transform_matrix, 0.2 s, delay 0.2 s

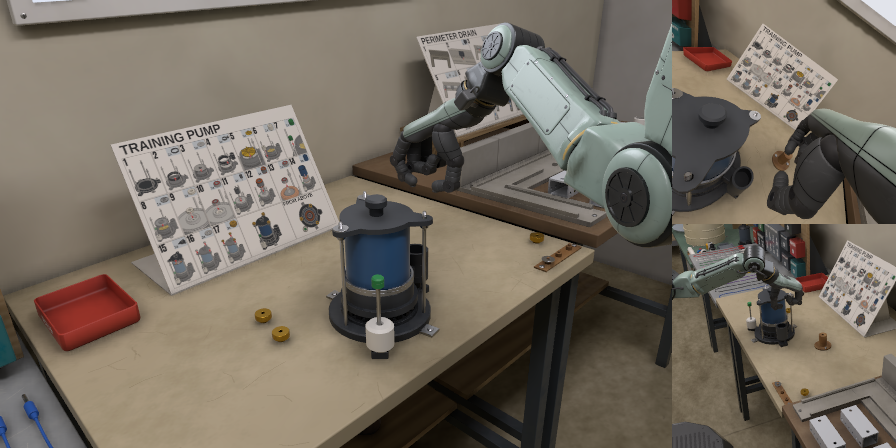R 569 -86 183, -1 7 -100, 98 21 1, 18, tips 22 30 129, 23 82 130, 8 52 89, -13 49 80. Base. Camera -97 508 516, 78 -48 -40, -54 -84 -6
matrix: -0.207 0.978 -0.007 0.569 0.976 0.207 0.071 -0.086 0.070 0.007 -0.997 0.183; gripper: 0.018; thumb: 0.022 0.030 0.129; index: 0.023 0.082 0.130; middle: 0.008 0.052 0.089; ring: -0.013 0.049 0.080
base: 0.000 0.000 0.000

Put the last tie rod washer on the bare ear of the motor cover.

matrix: -0.179 0.984 0.011 0.535 0.983 0.178 0.044 -0.168 0.042 0.019 -0.999 0.145; thumb: 0.022 0.031 0.129
